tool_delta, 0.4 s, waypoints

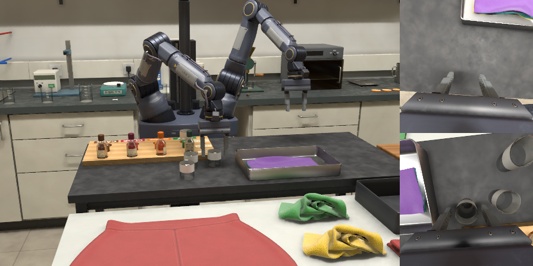R 50 496 1452, 2 99 -14, -99 0 -13, 70. L 399 394 1726, 2 99 -17, -99 0 -13, 59. Base. Camera 550, 0 28 96, 100 1 0

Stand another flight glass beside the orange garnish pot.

R499500506500500500497 L500500500500500500500 B500500500
